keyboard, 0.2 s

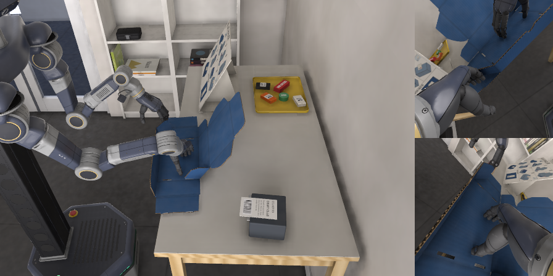R -143 952 974, 15 99 1, 4 -1 100, 84, tips 15 -4 124, 19 96 125, 4 95 125, -13 97 122, -28 97 106. L -274 921 1195, -7 100 2, -98 -7 19, 72, tips 15 -3 125, 21 -91 125, 4 -90 125, -12 -91 122, -27 -93 108. Base. Camera 1768, -3 65 76, 100 5 0

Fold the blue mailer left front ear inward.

R> x3 L> d20 r1 s19
